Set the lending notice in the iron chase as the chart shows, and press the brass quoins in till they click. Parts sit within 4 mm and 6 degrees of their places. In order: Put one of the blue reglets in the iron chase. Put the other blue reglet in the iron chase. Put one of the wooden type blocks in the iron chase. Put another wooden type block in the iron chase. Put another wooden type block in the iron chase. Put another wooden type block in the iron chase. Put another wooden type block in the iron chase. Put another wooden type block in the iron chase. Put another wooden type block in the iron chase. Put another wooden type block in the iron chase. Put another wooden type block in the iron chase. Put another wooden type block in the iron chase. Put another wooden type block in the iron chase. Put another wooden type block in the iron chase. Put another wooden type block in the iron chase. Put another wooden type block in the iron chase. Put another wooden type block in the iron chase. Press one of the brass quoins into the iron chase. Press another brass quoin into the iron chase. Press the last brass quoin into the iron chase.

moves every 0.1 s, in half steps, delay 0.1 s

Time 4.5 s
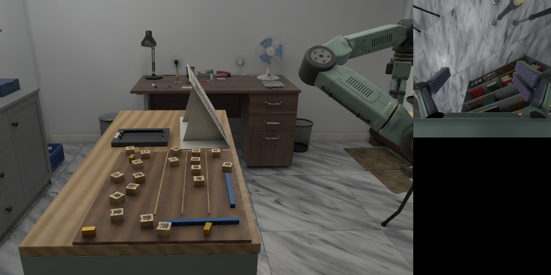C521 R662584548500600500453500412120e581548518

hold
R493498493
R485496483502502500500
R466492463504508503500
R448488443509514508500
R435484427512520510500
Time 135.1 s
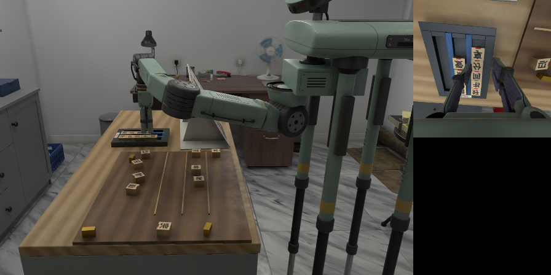C521 R439614565500600500515500401042e481566483

R507500389500482498500
R506500391498482498500
R506502391498482498500
R506502391500484500500
R506500393500484500500
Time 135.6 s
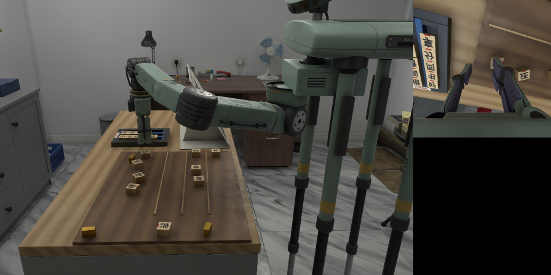C521 R441614537500600500530500405042e495568462

R506500393498484500500
R504500391498482498500
R506500391500482498500
R506502391500482500500
R506502393498484500500
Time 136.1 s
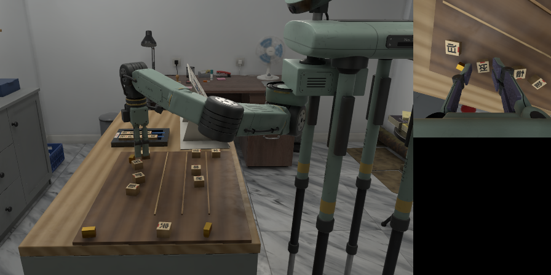C521 R442614509500600501544501410042e510570448

R504506403498486500500
R504510415498488500500
R505516444
R501516472
R500512490
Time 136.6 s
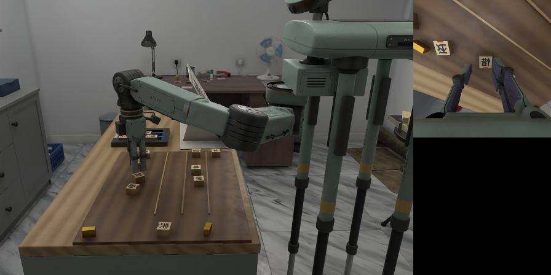C521 R443617488500600500553500415042e520572442

hold
hold
hold
R500510500
R500518500
R500522500
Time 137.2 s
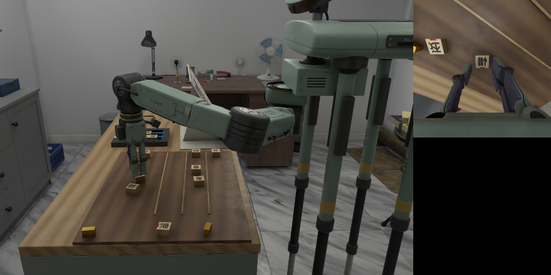C521 R443619487500600500553500415042e520573441

R498520500500500500479
R498514500
R500508500
hold
hold
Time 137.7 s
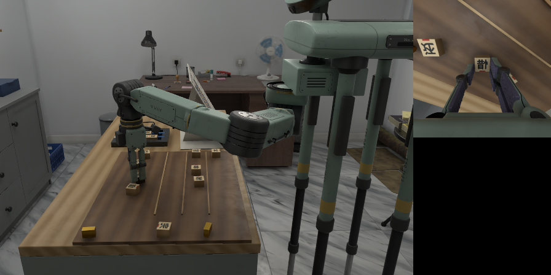C521 R443623487500600500553500415029e520575441

hold
R500484500500498500500
R500468502500492500500
R500456508500480500500
R501458518500468500500
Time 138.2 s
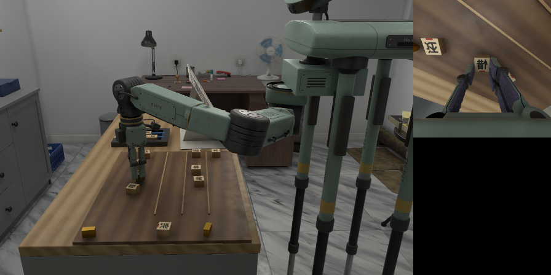C521 R443618487500600500556500417029e519572442

R500468535502462500500
R501480547502460500500
R501488551502460502500
R502492553502460502500
R502496555502460500500
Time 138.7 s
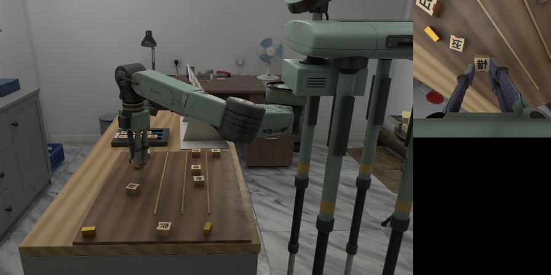C521 R443612498499600500581501441029e516566445

R500500553502460500500
R502500555502460502500
R502500553500460502500
R502498555500460502500
R500500553502460502500
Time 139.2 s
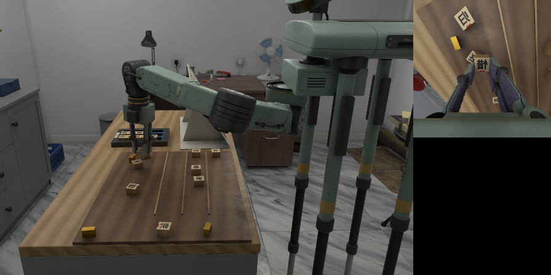C521 R444612512498600500596502474029e510561451

R502500553502460502500
R502500553502460502500
R500500553502462502500
R500500553500462502500e470494527
R502500551500460502500e467508526
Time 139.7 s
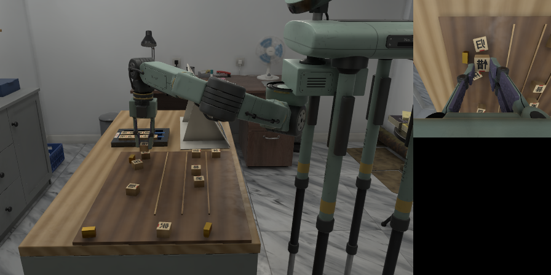C521 R444612526496600499599504509029e504557458

R502500553500460502500e468504529
R502500553502460502500
R502498555502460502500
R502500553500462500500e467504534
R500500553500460500500e462512538
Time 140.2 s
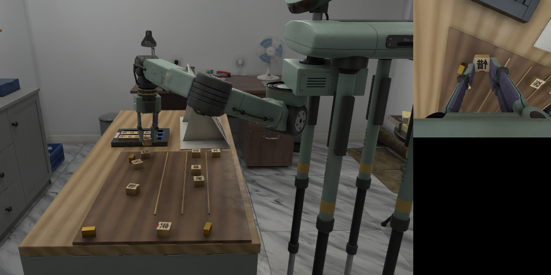C521 R445612539495600498590506544029e496557466

R500502553500460502500e466504540
R502500553500460502500
R502498553500460502500
R500500553498460502500e471500545
R502500553498462502500e467514545
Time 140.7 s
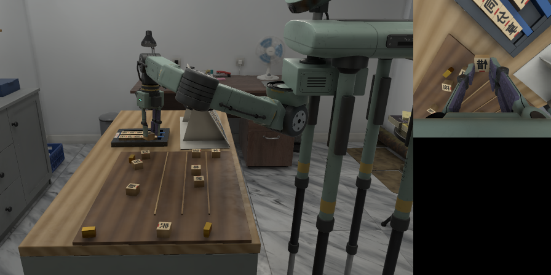C521 R445612553495600495568507573029e488556477

R502500555500460502500e471508547
R502500553500460502500e479494549
R502500553500460502500
R502500553498460502500
R502500553500460500500
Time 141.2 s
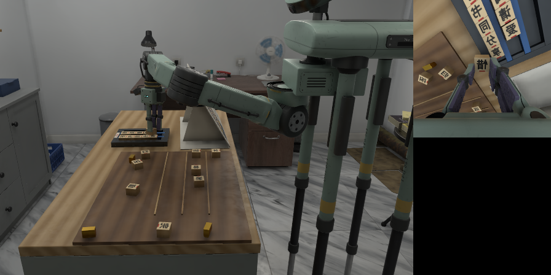C521 R446612567496600492539509592029e482555490

R502502555500460500500
R500502553500460502500
R502506553498462502500
R502510551498464500500
R503518539500474500500
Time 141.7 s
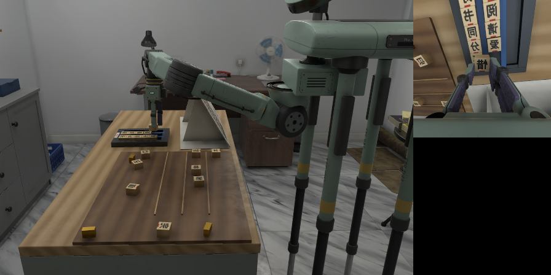C521 R446613581499599489504511599029e479554505

R500520522
R500514510
R499504504500500500500
R500500500
hold
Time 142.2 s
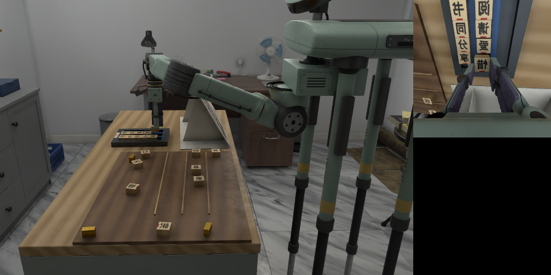C521 R446616586500599489496511599029e478555508

hold
R500512500
R502524500
R502524502
R501516506502500500500
R497512504508500500500
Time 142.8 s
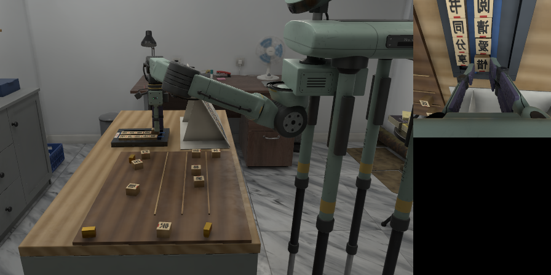C521 R446620586500599489496511599029e477557508

R496512497514500501500
R495514495514500501500
R495512495512500500510
R496508497508500500504
R498504498
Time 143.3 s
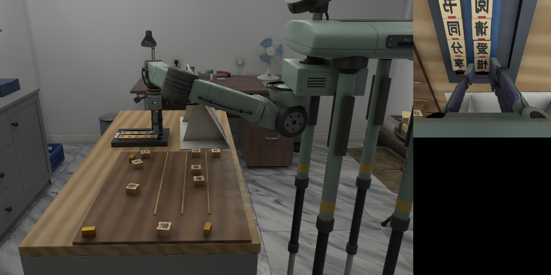C521 R445623585500600500496500600033e477560501

R500502500500500500500
hold
hold
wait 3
R500484500
R501468496500498500500
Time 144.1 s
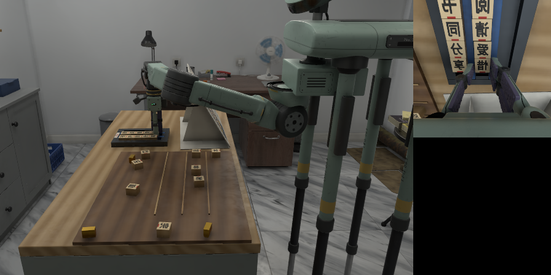C521 R445623585500600500496500600033e477560501

R511456474500488500500e511486474
R525460446500478500509e514502446
R532472427500468500500e524502425
R536488419500464500500
R538498418498460500500
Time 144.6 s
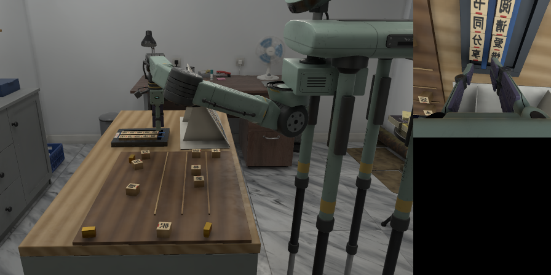C521 R450614574499600500478499598041e483557487

R538500420498460498500e537504424
R538502420498460498500e535522423
R536502417500460498500e543518423
R538500418500460498500e555502427
R538500418498460498500e560494430
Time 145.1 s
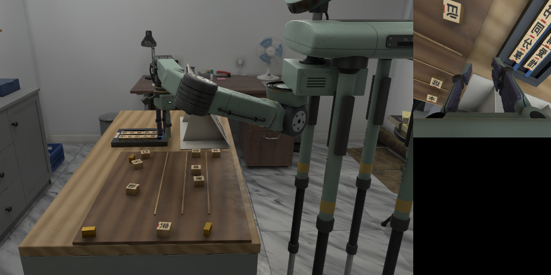C521 R460614553499600500446499584042e494559467

R538500418498462498500
R538502420498462500500
R538500420500460500500
R538500420500460498500
R536500417500460498500
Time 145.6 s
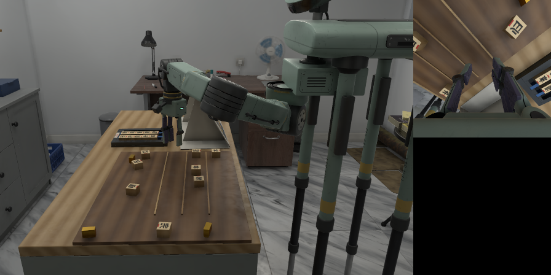C521 R470614532499600500420499560042e514557450

R536502419498462498500
R535500421498462498500e583504459
R538500420498460500500e589508460
R538500420500460500500
R535500421500462498500
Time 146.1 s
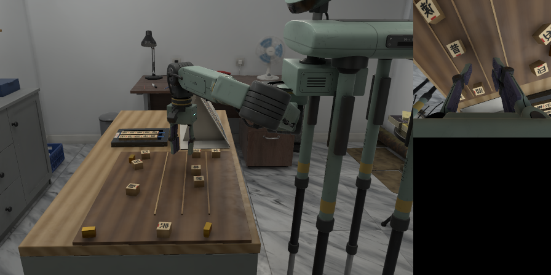C521 R479614511499600500404499528042e537559439

R536502419498462498500
R537502422498462498500
R537506422498466500500
R535510425500470500500
R524514450500482500500
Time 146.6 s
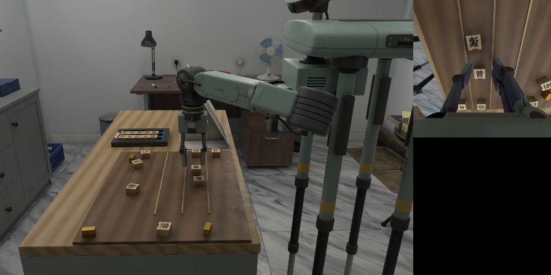C521 R489615490500600500400500496042e562561435

R514518470
R504512491
R501506496
hold
R500500500
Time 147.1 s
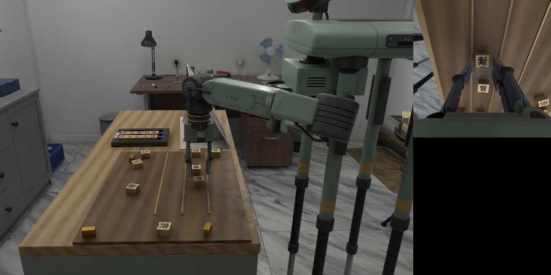C521 R491618485500600500401500490042e566563434

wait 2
R500508500
R500518500e496512497
R498522500500498500500e494514497
R498520500500498500479e496512497
R500514500
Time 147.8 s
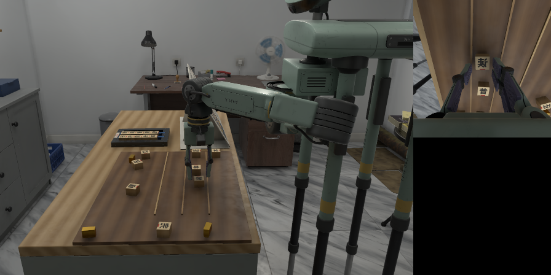C521 R491621485500600500401500489042e565565434

hold
R500502500
hold
hold
hold
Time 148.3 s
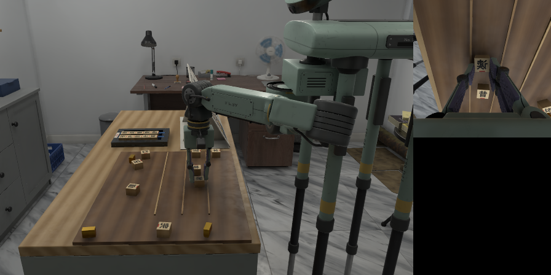C521 R491623485500600500401500489029e565565434

hold
R500484500
R497466504500504500500
R483452523500514500500
R466450549500524498500
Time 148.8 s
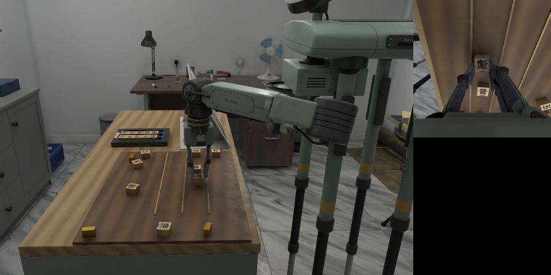C521 R490618485500600500400500491029e563563434

R450464572498532498500
R441482585500538498500
R438496592500540498500
R436500592500540498490e373494535
R435500594500540500500e376498544
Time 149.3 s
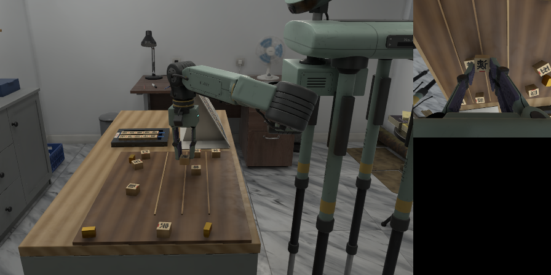C521 R475612508503600499403503526029e533557441

R438500590500538500500e387500550
R438500590500538500500
R438502592500540498500
R436502592500540498500
R438500590500538500500
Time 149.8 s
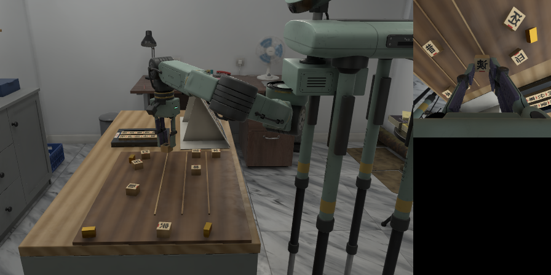C521 R461612529504600497417505555029e505556457

R438500590500540500500
R436500592498540500500
R436502590498538500500
R436500592500540502500
R436500590500540502500
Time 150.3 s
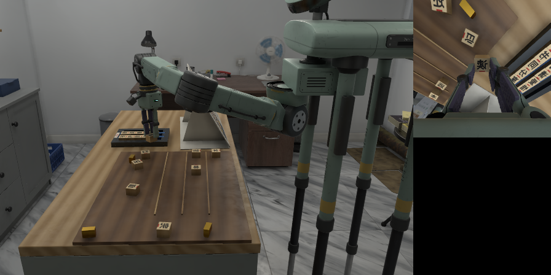C521 R444612553505600494441507580029e485558481

R436500590498540502500
R436502590498538502500
R436502590498538502500
R436502590498540502500
R437504588500538502500
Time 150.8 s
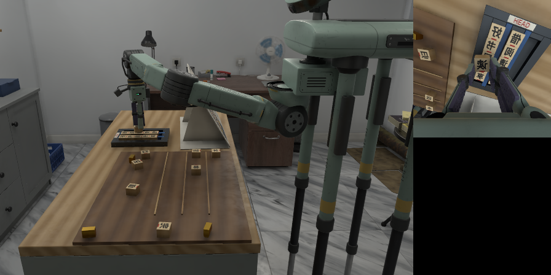C521 R428612577503600491472509596029e475562510

R439508584500534502500
R445514573498528502500
R462520548
R479522525500506502500
R491516506
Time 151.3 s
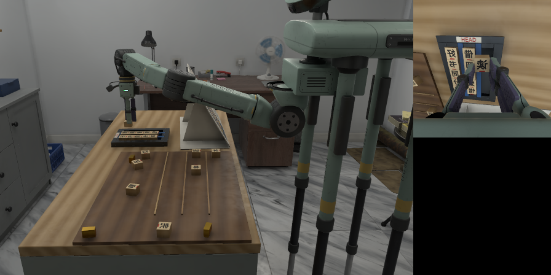C521 R416615595501599489495511599029e474566535

hold
hold
hold
hold
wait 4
R498512500
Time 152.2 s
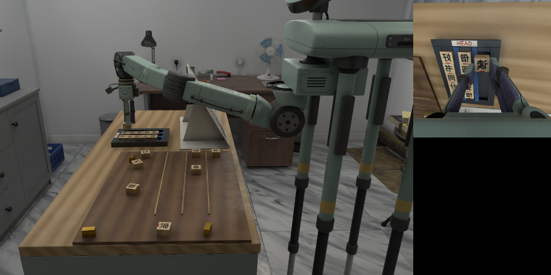C521 R415616595501599490496511599029e474567534

R498524500
R499524504
R499516506502500500500
R500510502508500501500
R498512498514500501500
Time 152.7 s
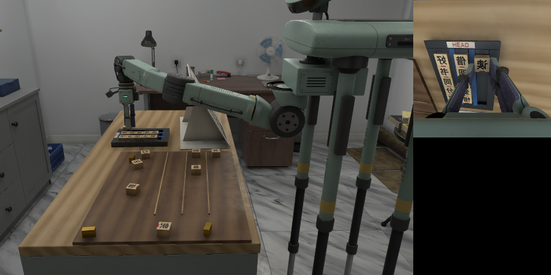C521 R415621596500600491495509600029e473569533

R497514495514500501500
R497514495512500500510
R498510498506500501504
R500504500502500500500
R500500500
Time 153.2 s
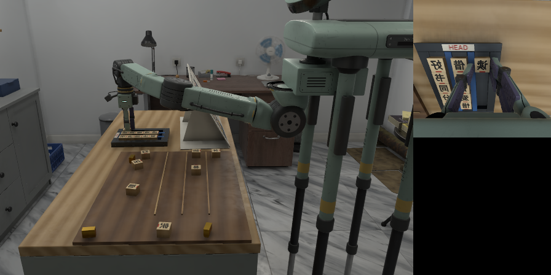C521 R415623595500600500496500600039e472571526

hold
hold
hold
hold
hold
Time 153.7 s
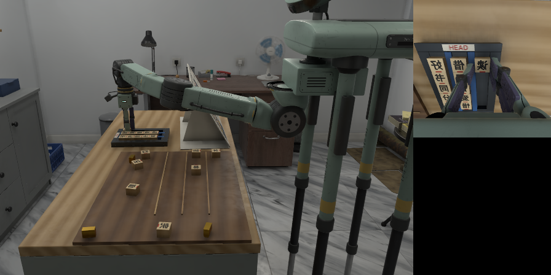C521 R415623595500600500495500600033e472571526

R500482500
R503466494
R513456466
R524460429500502500509
R529472402
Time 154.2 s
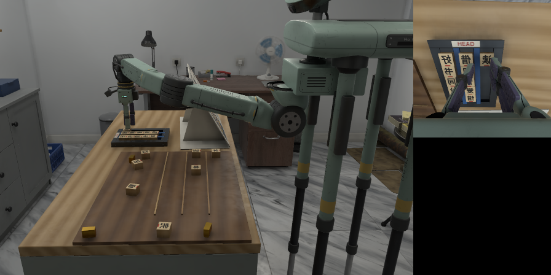C521 R417616588499600500496500600034e473566518

R535488389500502498500e517492377
R538498385500502498500e523502376
R537500389500502498500
R536500387500502498500
R536502387
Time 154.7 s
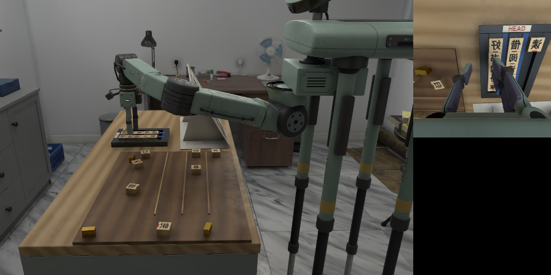C521 R426614559499600500498500600042e480565487

R535502389498504498500
R537502389
R538500385
R538500383500502498500
R536500387500504498500
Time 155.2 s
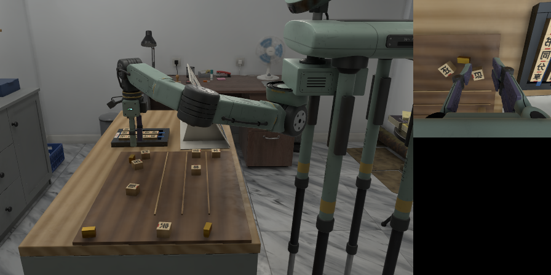C521 R435614530499600500500500600042e495565463

R535502389
R537502389500502498500
R538500387498502498500e575518437
R536500387498502498500
R536502385498502498500
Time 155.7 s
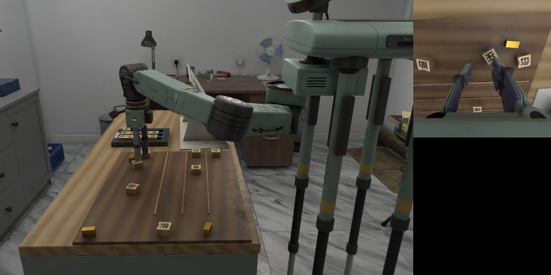C521 R445614501500600500503500600042e514569445

R536500387500502500500e585494457
R538498387500504500500e590476466
R538500387
R535500391
R536502387498502500500
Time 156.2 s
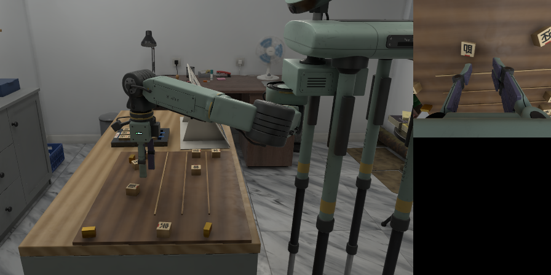C521 R454614472500600501505500600042e536568436

R536500385
R537500389500504500500
R535500391e556494492
R535500391498502498500e553480498
R535500391498502500500e543484500
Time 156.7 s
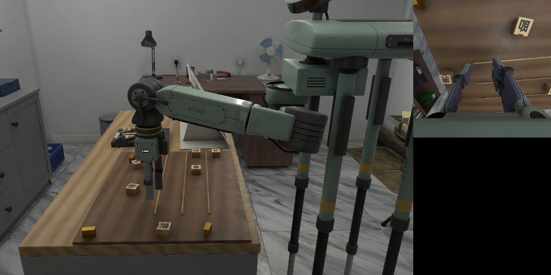C521 R463614443500600501507499600042e552568433

R534506395e539502497
R530512408498502500500
R520516437
R510518467
R505512487
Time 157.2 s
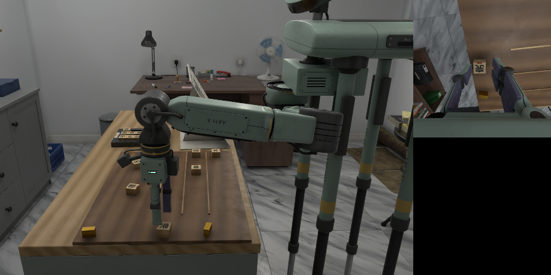C521 R470617423500600500509500600042e559570432

hold
hold
hold
hold
R500510502
